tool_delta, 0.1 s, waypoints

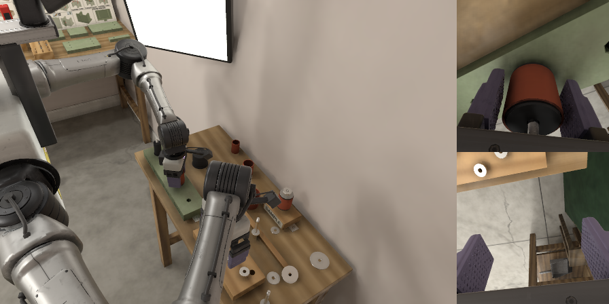R 23 593 378, 0 100 0, 53 0 -85, 94. L -121 783 728, 2 100 -1, -11 -1 -99, 57. Base. Camera 842, 4 67 74, 100 -6 0

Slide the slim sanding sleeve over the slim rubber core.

R500500500 L503498460500499501500 B500500500
